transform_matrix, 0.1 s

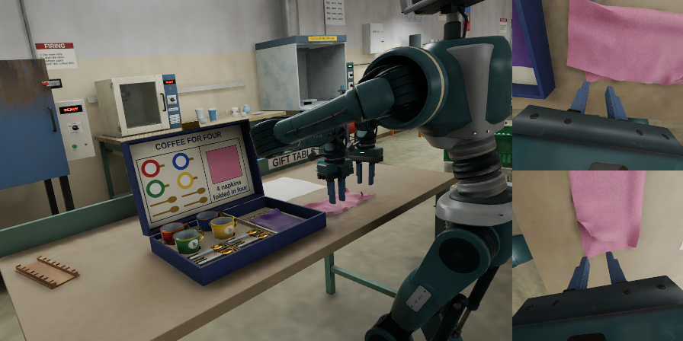R 356 -111 55, 0 5 -100, 99 13 1, 31. L 325 97 54, -3 1 -100, -16 -99 -1, 30. Base. Camera -370 1011 449, 74 -63 -24, -66 -74 -10
right matrix: -0.128 0.992 0.004 0.356 0.991 0.128 0.049 -0.111 0.048 0.010 -0.999 0.055; gripper: 0.031
left matrix: 0.986 -0.162 -0.035 0.325 -0.161 -0.987 0.012 0.097 -0.036 -0.007 -0.999 0.054; gripper: 0.030
base: 0.000 0.000 0.000

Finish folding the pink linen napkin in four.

right matrix: -0.128 0.992 0.004 0.356 0.991 0.128 0.049 -0.111 0.048 0.010 -0.999 0.053
left matrix: 0.988 -0.153 -0.035 0.325 -0.153 -0.988 0.012 0.097 -0.036 -0.007 -0.999 0.050
